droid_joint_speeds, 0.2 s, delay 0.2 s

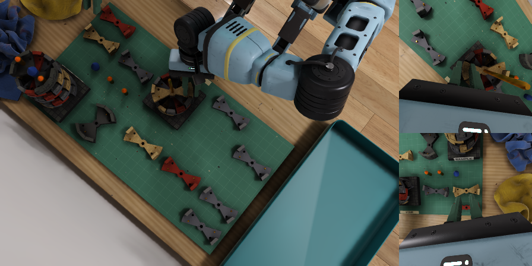R joints 137 69 -90 128 85 -81 -132, 481 -289 161, 42 9 -90, 20 -98 0, 18. L joints 146 11 -109 110 -92 85 130, 481 43 104, 37 22 -90, 56 -83 3, 18. Torso joints 346. Base. Camera 689 250 1080, -14 -12 -98, -63 77 -1

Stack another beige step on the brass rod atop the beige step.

[0.00, -0.01, 0.00, 0.00, 0.00, 0.00, 0.01, 0.83, 0.10, 0.15, 0.08, 0.06, 0.08, 0.06, -0.26, 0.84, 0.000, 0.000, 0.000, 0.00]
